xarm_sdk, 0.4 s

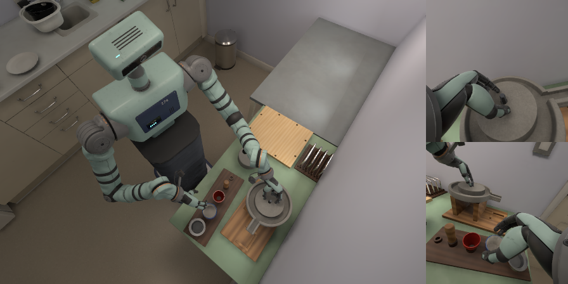R 402 -81 949, 0 50 -86, 100 -1 0, 48, tips 13 9 104, 18 70 106, 3 70 105. L 615 132 966, 28 -44 -85, -89 -45 -6, 21, tips 13 -16 105, 13 -64 106, 6 -37 56. Base. Camera 596 -139 1876, -35 27 -90, 67 74 -4
right.set_servo_cartesian([402.0, -80.8, 948.9, 179.9, -30.3, 89.7])
right.set_gripper_position(505)
right.move_thumb(12.8, 9.3, 104.5)
right.move_index(17.8, 69.8, 105.6)
right.move_middle(3.4, 69.7, 105.3)
left.set_servo_cartesian([614.6, 131.8, 965.7, -176.0, -31.4, -65.5])
left.set_gripper_position(227)
left.move_thumb(12.6, -16.2, 104.5)
left.move_index(12.5, -63.7, 105.8)
left.move_middle(5.6, -37.0, 56.3)
base.move(0.0, 0.0, 0.0)

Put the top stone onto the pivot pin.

right.set_servo_cartesian([402.2, -80.9, 948.8, 179.9, -30.2, 89.7])
right.set_gripper_position(507)
right.move_thumb(12.7, 8.9, 103.7)
right.move_middle(3.4, 69.8, 105.4)
left.set_servo_cartesian([604.2, 144.5, 985.5, -176.0, -31.1, -65.5])
left.set_gripper_position(366)
left.move_thumb(12.6, -6.6, 104.4)
left.move_index(12.5, -72.4, 105.7)
left.move_middle(5.7, -36.3, 62.0)
